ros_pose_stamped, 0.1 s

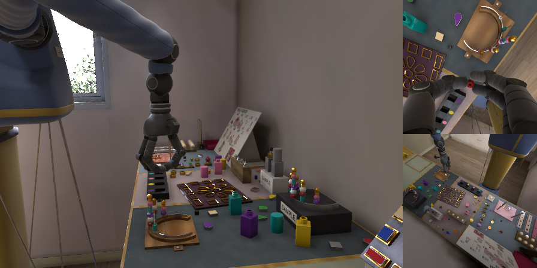R 491 -475 141, 1 0 -100, -93 -37 -1, 5, tips 0 -15 158, 15 9 160, -15 16 160. Camera 384 -1392 393, 24 96 -15, 97 -24 -1
pose: {position: {x: 0.4912, y: -0.4751, z: 0.1407}, orientation: {x: -0.828, y: 0.561, z: -0.002, w: 0.002}}
gripper: {position: 0.0046}
thumb: {thumb_x: 0.0000, thumb_y: -0.0150, thumb_z: 0.1585}
index: {index_x: 0.0152, index_y: 0.0086, index_z: 0.1595}
middle: {middle_x: -0.0152, middle_y: 0.0155, middle_z: 0.1605}

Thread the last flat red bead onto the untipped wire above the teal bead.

pose: {position: {x: 0.4725, y: -0.5238, z: 0.1512}, orientation: {x: -0.833, y: 0.553, z: -0.002, w: -0.004}}
gripper: {position: 0.0018}
thumb: {thumb_x: 0.0000, thumb_y: -0.0139, thumb_z: 0.1583}
index: {index_x: 0.0152, index_y: 0.0085, index_z: 0.1596}
middle: {middle_x: -0.0152, middle_y: 0.0140, middle_z: 0.1597}
